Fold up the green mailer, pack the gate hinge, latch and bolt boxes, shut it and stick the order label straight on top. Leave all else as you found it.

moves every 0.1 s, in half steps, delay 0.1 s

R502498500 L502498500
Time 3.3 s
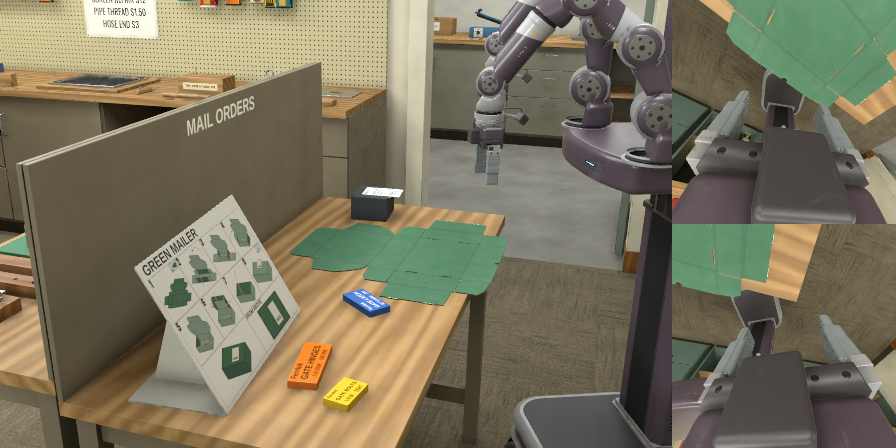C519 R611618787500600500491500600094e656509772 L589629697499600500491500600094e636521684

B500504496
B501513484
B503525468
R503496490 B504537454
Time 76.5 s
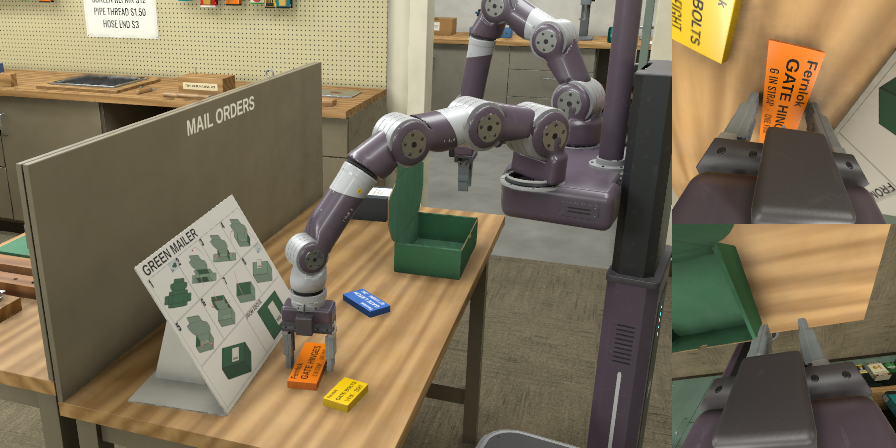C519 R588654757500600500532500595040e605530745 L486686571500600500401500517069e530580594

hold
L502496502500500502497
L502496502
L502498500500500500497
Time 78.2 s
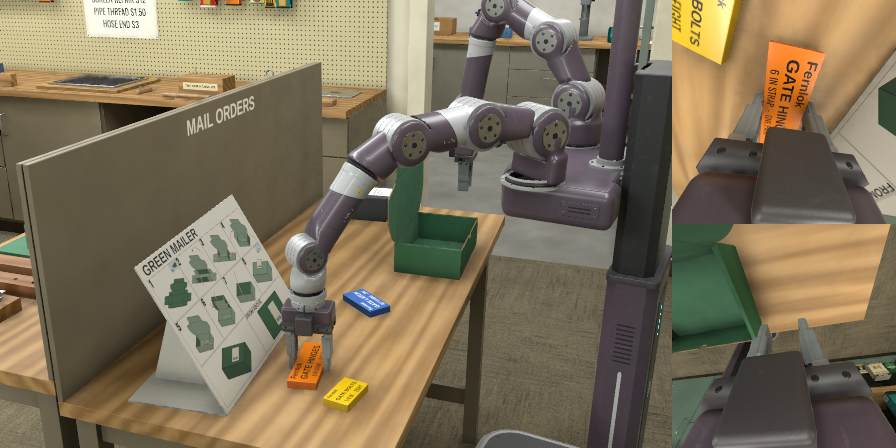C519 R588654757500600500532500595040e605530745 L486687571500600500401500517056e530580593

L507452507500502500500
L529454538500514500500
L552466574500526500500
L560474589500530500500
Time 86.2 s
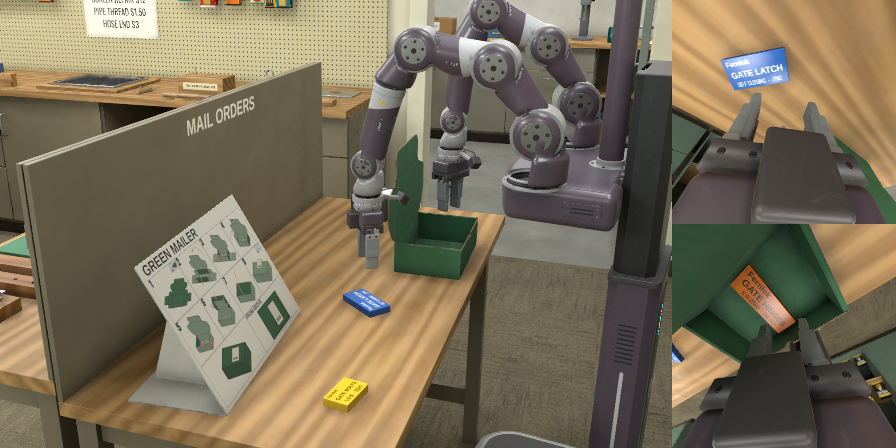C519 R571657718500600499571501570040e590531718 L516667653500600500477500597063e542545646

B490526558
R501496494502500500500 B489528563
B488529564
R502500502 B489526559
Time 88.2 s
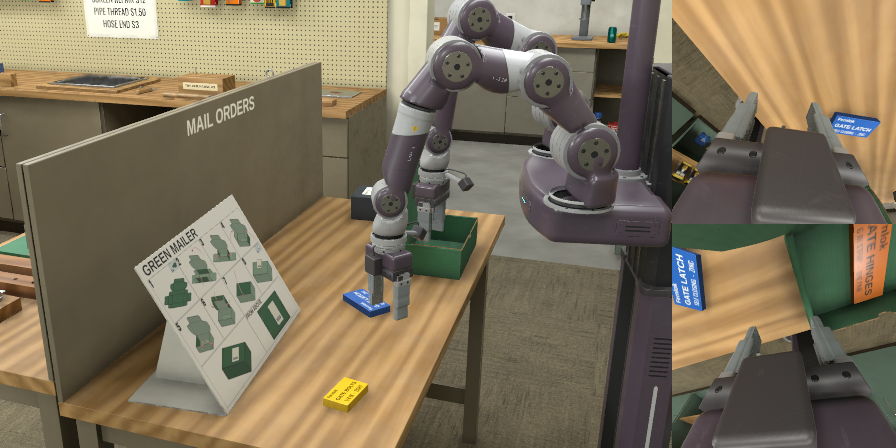C519 R554658670500600500550500587078e573532676 L523667590500600500444500583072e552545593

R428526441500526500500 L463508418500472500500
R428524441500526502500 L463508418500472500500
R428524443498526502500 L463506420498474502500
R430524445498526502500 L463506420498474502500
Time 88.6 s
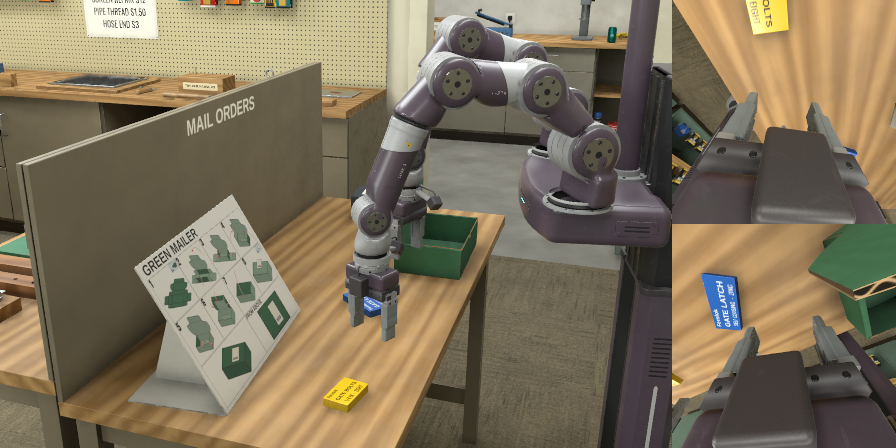C519 R538664657501600501566499575078e567542668 L514669572501600501428500570072e549551581

R428524445498526502500 L463506420498472500500
R428524443498526502500 L463506420498472500500
R428526443498528502500 L461506420498472500500
R448518458498520502500 L472504443498480502500
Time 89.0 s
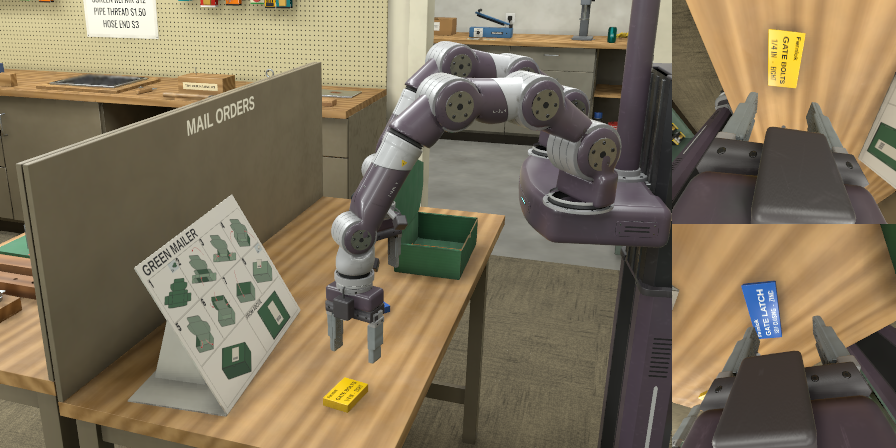C519 R522669644501600501580499560078e561555662 L506671554501600501415500553072e547558570

R478506483 L491500475
R498498500498502502500
L504496503498500500500
L503498504
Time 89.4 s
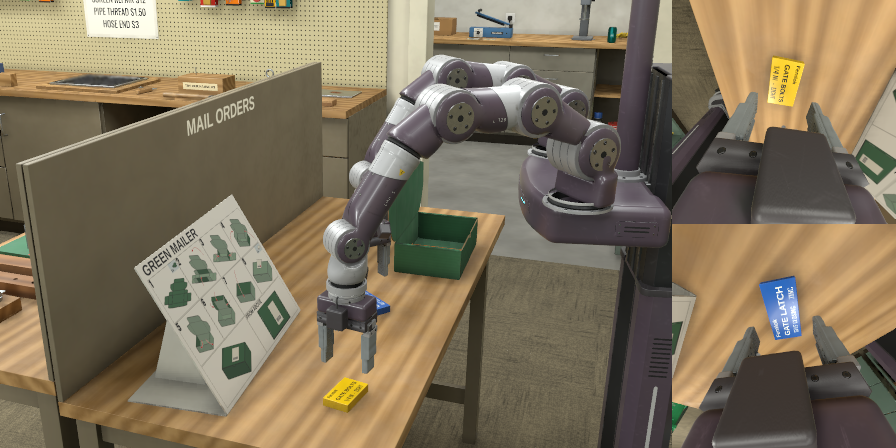C519 R517671640500600500584500555078e559562659 L503672548500600500412500548072e547562566

hold
hold
R500524500 L497522492
R500550500500502500500 L494546485
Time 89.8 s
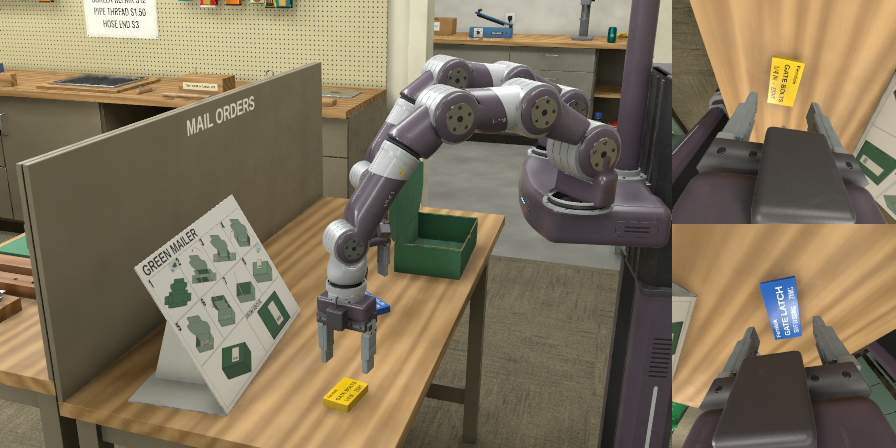C519 R516672640500600500584500555078e559562659 L503672548500600500412500548072e547562566

R500556498 L496554486
R500548498 L499550494
R502538502 L502540500
R504528503 L502526502
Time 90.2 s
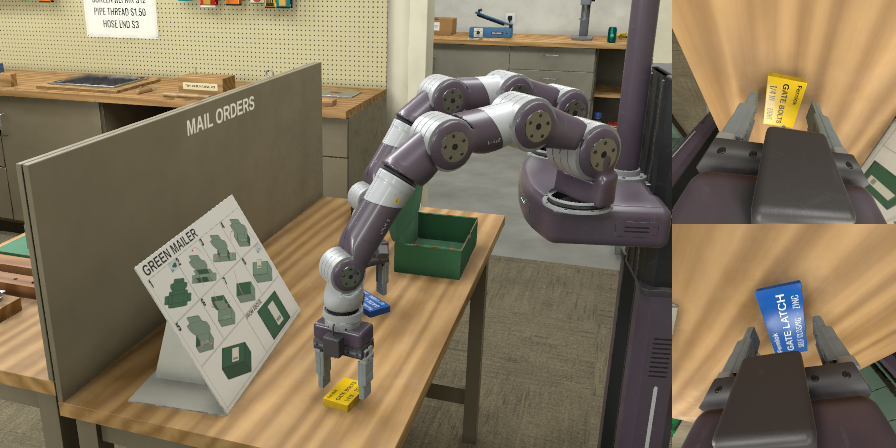C519 R516684639501600500584499554078e557572658 L502684545501600500412500548072e545573564

R504514503 L502512502
R502504502
hold
hold
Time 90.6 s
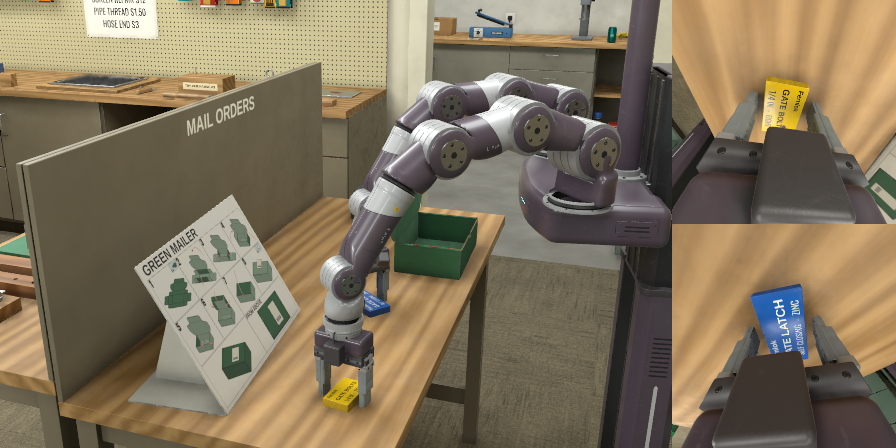C519 R516687640500600500584500554078e557575658 L502687545500600500412500548072e544577564

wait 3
L502496502
hold
hold
R502498502500500500497 L502498502500502500497
hold
L502498502500500500497
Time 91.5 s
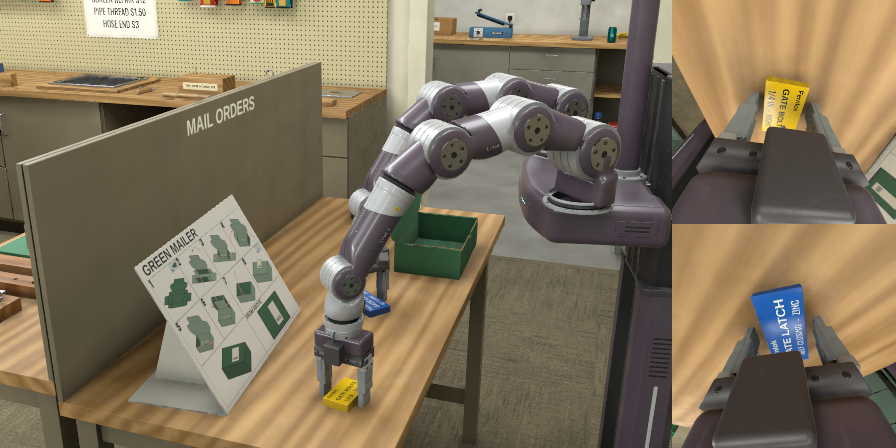C519 R516687640500600500584500554078e557575658 L502687545500600500413500549069e544577564

hold
L502496502500500500497
hold
R502498500500500502497 L502498502500500502497
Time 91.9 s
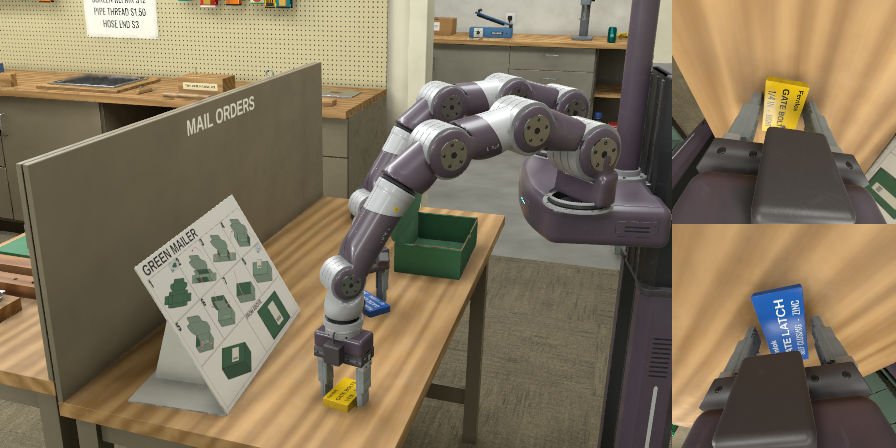C519 R516687640500600500584500554075e557575658 L502687545500600500413500549063e544577564

hold
R502498502500500500497 L504496499500500500497
hold
R502498502500500500497 L502498502500500500497
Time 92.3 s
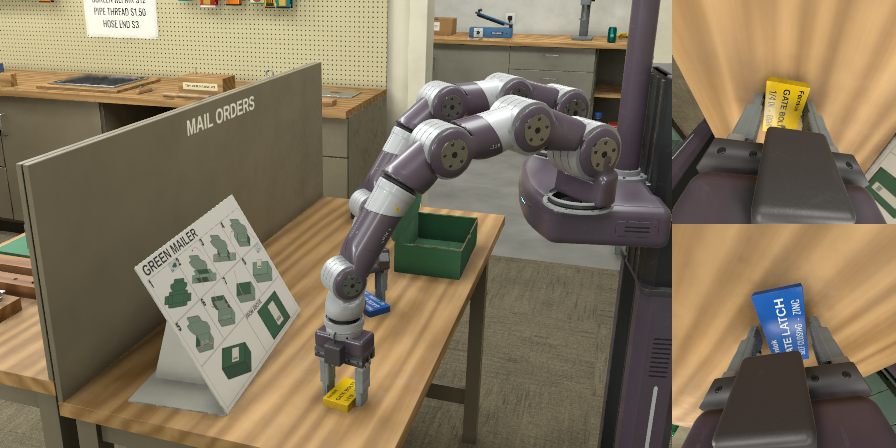C519 R516687639500600500584500554069e557575658 L502687545500600500413500549057e544577564

R502498502
R502498502500500500497 L500496502500500500497
L502496502
R502498502500500500497 L502498502500500500497
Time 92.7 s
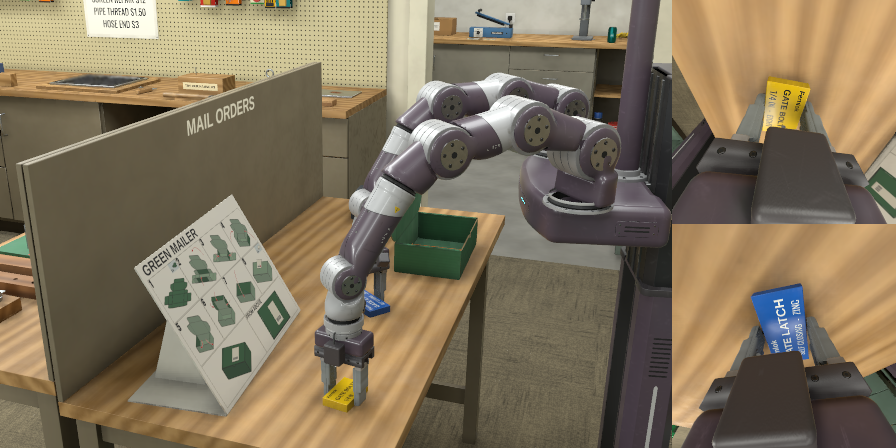C519 R516687639500600500584500554063e557575658 L502687545500600500413500548051e544577564

hold
R502498502498500500497 L502498502498500500497
hold
R502498502500500500497 L502498502500500500500
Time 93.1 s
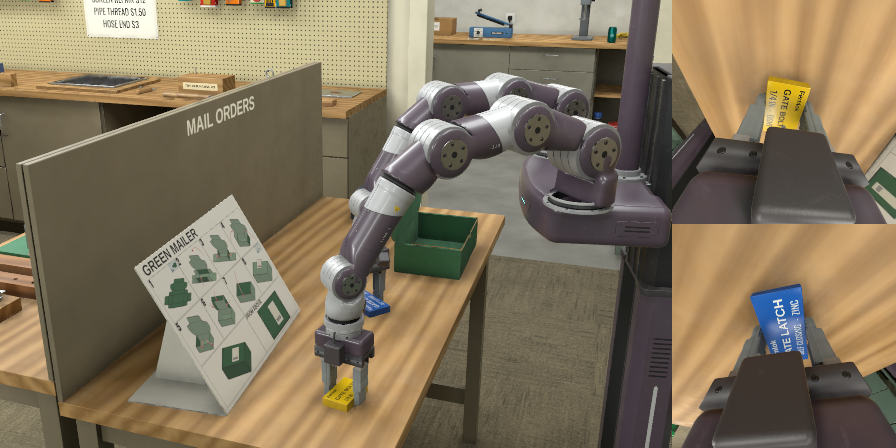C519 R516687640500600500584500554057e557575658 L502687545500600500413500549050e544577564

hold
R502498500500500500497
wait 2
R502500502
L502500502
hold
R502496502 L502496502
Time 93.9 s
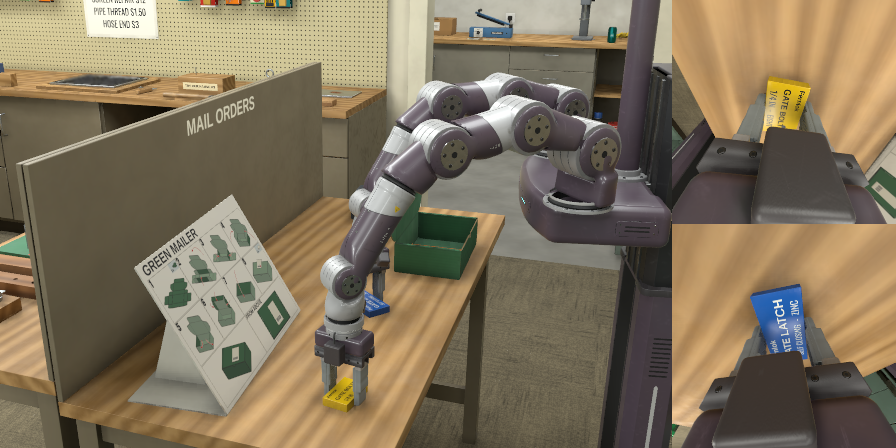C519 R516687639500600500584500554056e557575658 L502687545500600500413500548050e544577564

R502476502 L502476502
R506452503500498500500 L503454508500502500500
R532444514500488500500 L507458537500514500500
R562446524500478500500 L511476571500526500500
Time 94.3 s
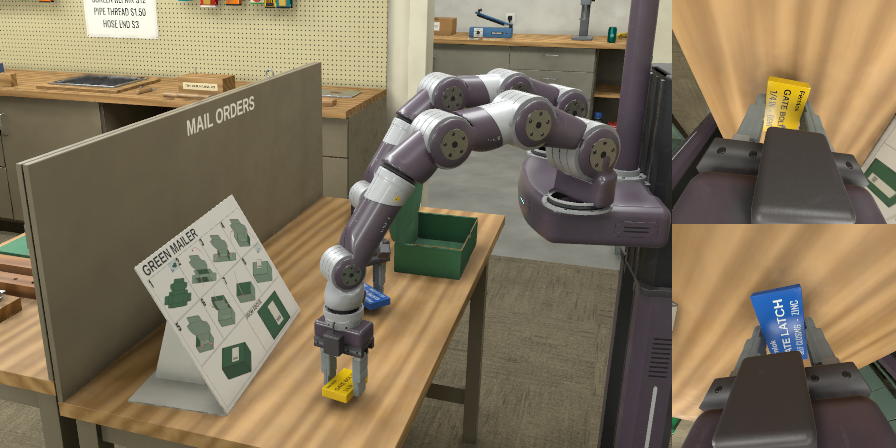C519 R517681640500600500583500555056e557571658 L502682547500600500414500550050e545572565

R573448531500474500500 L514484587500530500500
R573452531500472500500 L514486589500532500500
R572452529500472500500 L512488587500532500500
R574452528502472498500 L512488587500532500500
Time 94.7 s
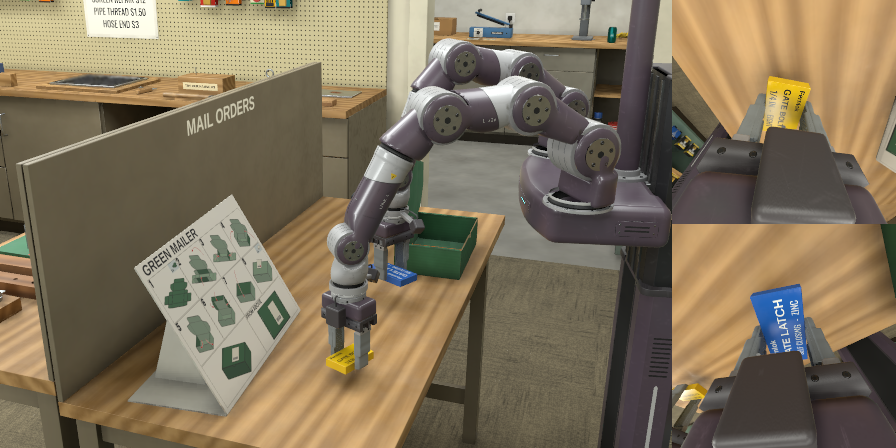C519 R532670646499600500570501571056e563553660 L504679566500600500428500569050e544565575

R574452528502472498500 L514488587502532500500
R568456527500476498500 L511486585502530500500
R543472519500484498500 L512488587500530500500
R515490506 L511488581500530500500
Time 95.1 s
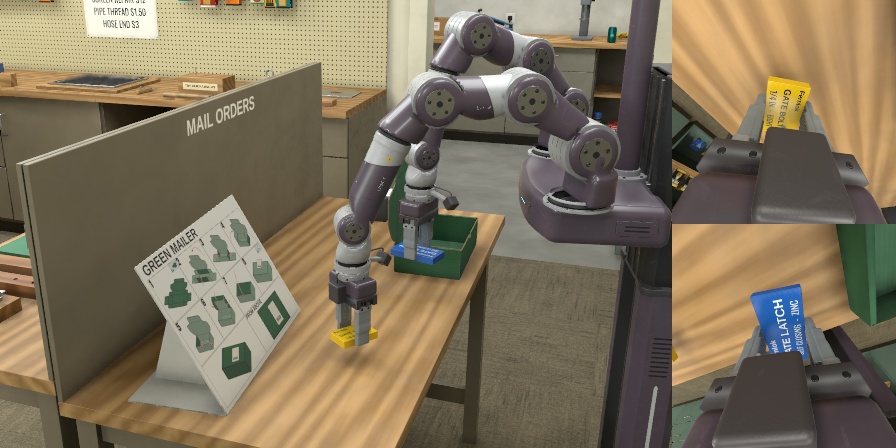C519 R547660652499600500556501583056e571539664 L507676585500600500446500584050e544560587

L507492550502520500500
L502498516
L502498502
hold
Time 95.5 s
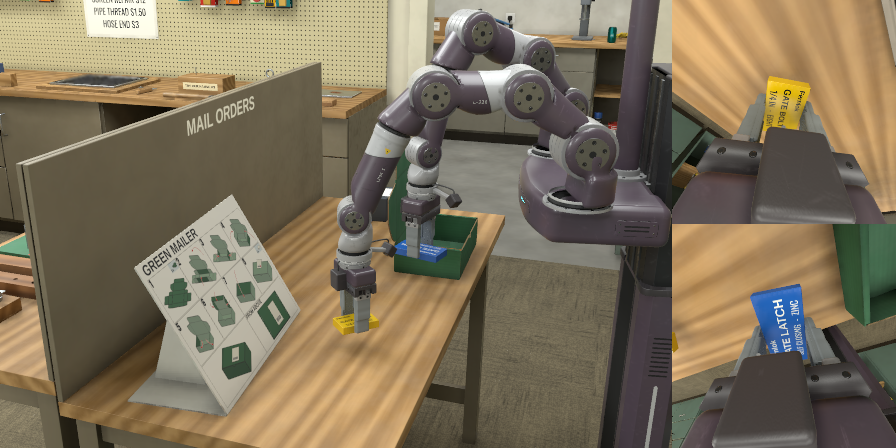C519 R547660652500600500555500584056e572538664 L507676594500600500456500590050e544558594

hold
B495495497
B487485491
B479475486
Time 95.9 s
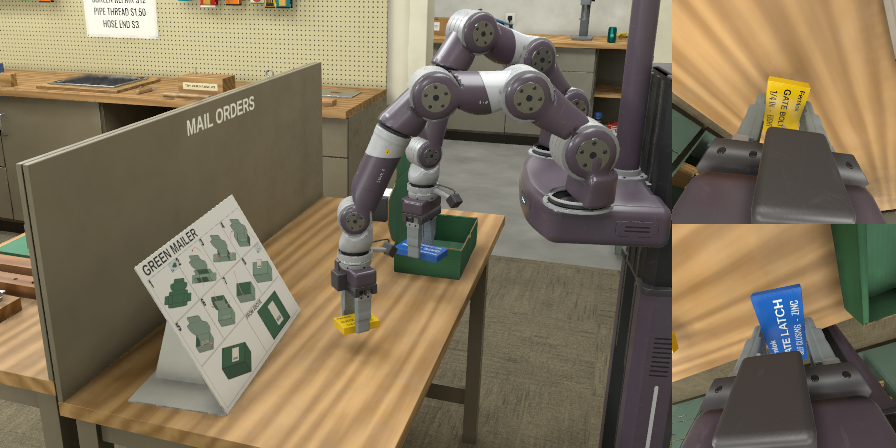C519 R548661654501600500555499583056e573538665 L508676595501600501457500590050e545558595

B471466481
B465460477
B461457475
R502498500 B460456474
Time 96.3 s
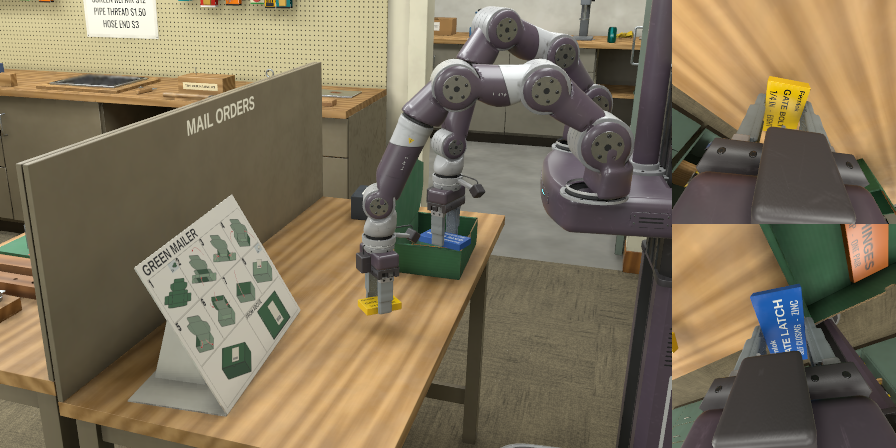C519 R567660674500600500560500580056e589538680 L523675618500600500463500593050e557558613

B461456474
B464459476
B469466480
B476473485
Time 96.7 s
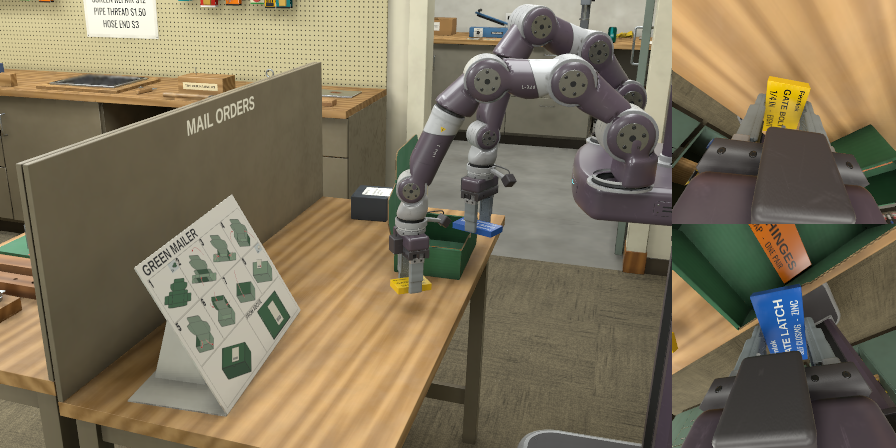C519 R589660694500600500566500575056e612538700 L541675642500600500470500595050e575558634

B485482490
B494492495
hold
hold
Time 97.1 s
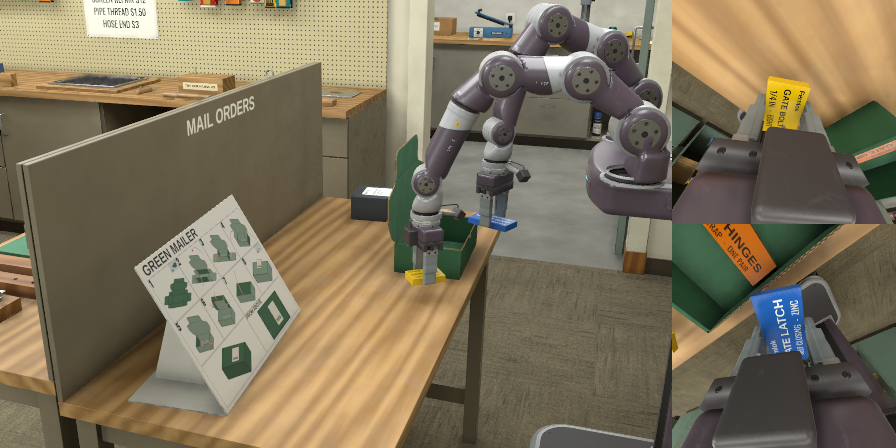C519 R598660701500600500568500573056e623538708 L548675650500600500472500596050e584559644

hold
hold
hold
hold
